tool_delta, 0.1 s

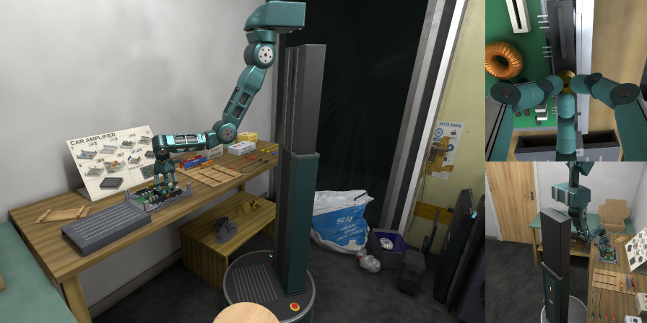R -342 520 1015, 0 100 -1, 29 -1 -96, 10, tips 0 -13 152, 12 7 153, -12 7 153. Base. Camera 1422, 0 35 94, 100 0 0

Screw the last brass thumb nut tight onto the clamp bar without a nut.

R500500500501500543498t500499500i498499500m501499500 B500500500
